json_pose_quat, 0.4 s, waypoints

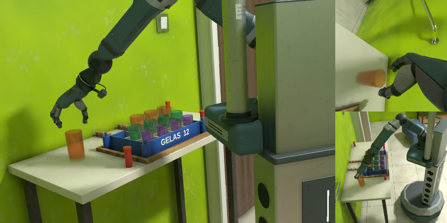R 379 584 135, 42 1 -91, -2 100 0, 67, tips 15 6 125, 21 88 126, 4 88 126. Base. Camera -848 504 411, 96 -19 -22, -22 -97 -8
{"arm": {"position": [0.379, 0.584, 0.135], "rotation": [0.215, -0.011, 0.977, 0.002], "gripper": 0.067, "thumb": [0.015, 0.006, 0.125], "index": [0.021, 0.088, 0.126], "middle": [0.004, 0.088, 0.126]}, "base": [0.000, 0.000, 0.000]}

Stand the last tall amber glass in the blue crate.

{"arm": {"position": [0.379, 0.585, 0.091], "rotation": [0.216, -0.010, 0.976, 0.003]}}
